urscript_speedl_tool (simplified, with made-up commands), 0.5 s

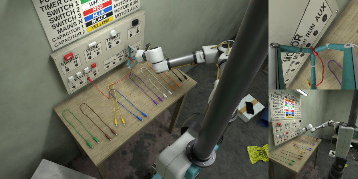R -31 944 970, -53 64 55, 44 77 -47, 9, tips 0 -8 166, 11 6 166, -11 6 166. Base. Camera 1036, 1 80 60, 100 -1 0

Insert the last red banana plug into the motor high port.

speedl(in_tool([-0.003, -0.005, 0.004, 0.00, 0.00, 0.00]), a=5)
rq_move(255)
set_thumb([0.000, 0.000, 0.000])
set_index([0.000, 0.000, 0.000])
set_middle([0.000, 0.000, 0.000])
set_base([0.000, 0.000, 0.000])
